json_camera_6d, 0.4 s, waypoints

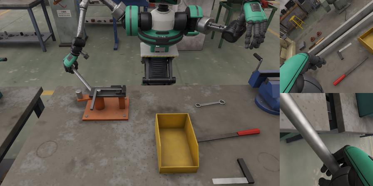R -455 -155 1230, -5 46 89, -75 57 -34, 10, tips 15 35 124, 21 60 126, 4 60 125, -13 60 122, -27 62 109. L 420 -221 731, 0 77 64, -2 -64 77, 96, tips 15 12 123, 21 -106 124, 4 -106 125, -13 -107 122, -28 -104 102. Camera 707, 0 -77 -64
{"right": {"position": [-0.455, -0.155, 1.230], "rotation": [0.661, 0.683, -0.312, -0.749, 0.570, -0.338], "gripper": 0.010, "thumb": [0.015, 0.035, 0.124], "index": [0.021, 0.060, 0.126], "middle": [0.004, 0.060, 0.125], "ring": [-0.013, 0.060, 0.122], "little": [-0.027, 0.062, 0.109]}, "left": {"position": [0.420, -0.221, 0.731], "rotation": [-1.000, 0.007, -0.014, -0.015, -0.636, 0.771], "gripper": 0.096, "thumb": [0.015, 0.012, 0.123], "index": [0.021, -0.106, 0.124], "middle": [0.004, -0.106, 0.125], "ring": [-0.013, -0.107, 0.122], "little": [-0.028, -0.104, 0.102]}}

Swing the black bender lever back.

{"right": {"position": [-0.365, -0.160, 1.236], "rotation": [0.536, 0.725, -0.433, -0.836, 0.528, -0.150], "gripper": 0.010, "thumb": [0.015, 0.034, 0.124], "index": [0.021, 0.060, 0.126], "middle": [0.004, 0.060, 0.125], "ring": [-0.013, 0.060, 0.122], "little": [-0.027, 0.061, 0.109]}, "left": {"position": [0.421, -0.220, 0.730], "rotation": [-1.000, 0.007, -0.014, -0.015, -0.637, 0.771], "gripper": 0.096, "thumb": [0.015, 0.012, 0.123], "index": [0.021, -0.106, 0.124], "middle": [0.004, -0.106, 0.125], "ring": [-0.013, -0.107, 0.122], "little": [-0.028, -0.104, 0.102]}}
